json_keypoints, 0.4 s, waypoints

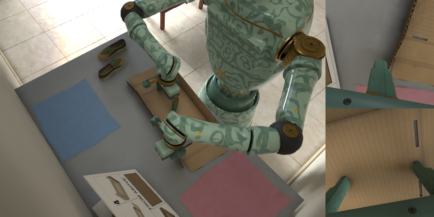R 436 -40 15, 0 0 -100, -10 -99 0, 110. L 593 195 85, 0 0 -100, -100 10 0, 0. Base. Camera 830 430 926, -33 -41 -85, -80 60 2
{"right": {"points": [437.1, -39.7, 134.8, 443.1, 24.8, 14.7, 429.8, -104.3, 14.8]}, "left": {"points": [593.2, 195.5, 204.7, 583.0, 196.2, 84.7, 602.9, 194.3, 84.7]}, "base": [0.0, 0.0, 0.000]}

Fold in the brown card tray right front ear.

{"right": {"points": [437.2, -39.4, 122.3, 441.6, 23.4, 1.2, 428.3, -105.9, 3.4]}, "left": {"points": [587.7, 200.2, 154.0, 577.2, 201.1, 34.1, 597.1, 199.1, 34.0]}, "base": [0.2, 0.0, 0.000]}
